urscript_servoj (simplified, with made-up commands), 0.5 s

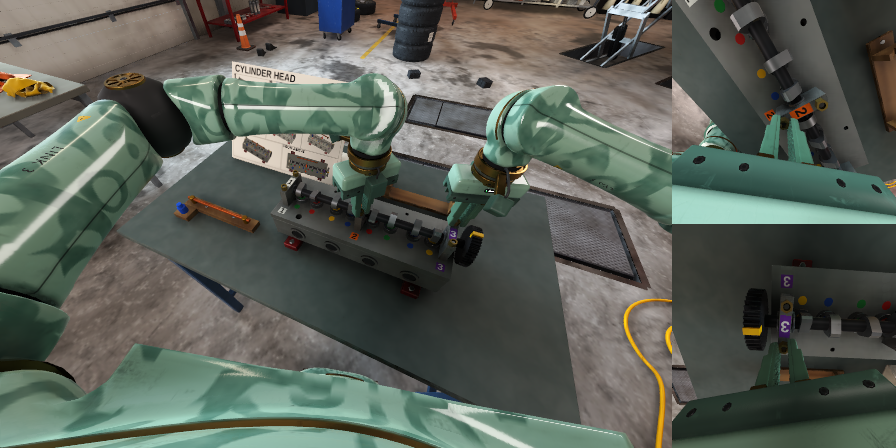R joints 82 44 -74 110 125 -123 -75, 449 -196 165, 0 1 -100, -2 100 1, 12. L joints 96 13 -91 93 124 -108 -33, 447 4 167, 0 0 -100, 53 -85 0, 12. Torso joints 353. Base. Camera 134 11 530, 59 9 -80, 15 -99 0
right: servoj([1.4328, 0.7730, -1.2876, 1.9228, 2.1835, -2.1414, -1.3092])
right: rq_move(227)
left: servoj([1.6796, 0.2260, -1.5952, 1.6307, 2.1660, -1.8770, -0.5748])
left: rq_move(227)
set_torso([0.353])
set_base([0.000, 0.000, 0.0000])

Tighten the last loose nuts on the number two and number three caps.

right: servoj([1.5829, 0.7941, -1.4778, 1.9209, 2.1665, -1.9754, -0.2149])
right: rq_move(255)
left: servoj([1.5241, 0.2133, -1.4127, 1.6306, 2.1478, -2.1160, -1.6400])
left: rq_move(255)
set_base([0.000, 0.000, 0.0001])
